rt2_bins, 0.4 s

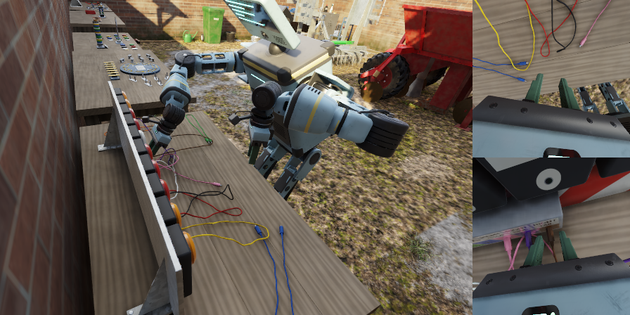R 641 -71 48, 56 -1 -83, -1 -100 0, 32. L 386 322 228, 8 -4 -100, -42 -91 0, 32. Base. Camera 786 871 686, -43 -70 -57, -88 47 9

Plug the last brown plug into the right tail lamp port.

0 99 109 193 125 136 133 181 128 128 128 128 128 128 180 128 128 128
